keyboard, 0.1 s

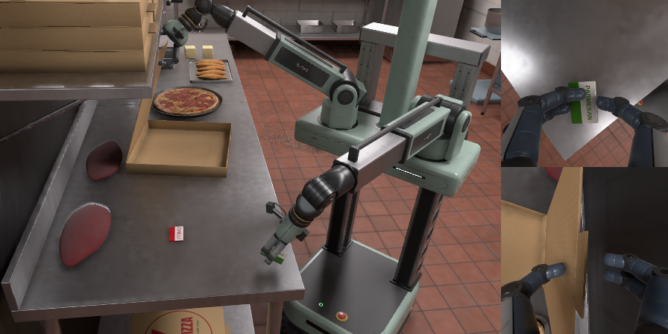R -310 490 1468, -69 64 -32, -65 -75 -9, 50, tips 0 -34 131, 12 33 132, -12 33 132. L 86 807 890, -37 91 19, 55 5 84, 23, tips 0 24 129, 12 -6 130, -12 -26 131. Camera 845, 2 52 85, 100 -4 0

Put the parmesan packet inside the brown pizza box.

L> a3 r6 w3 x15
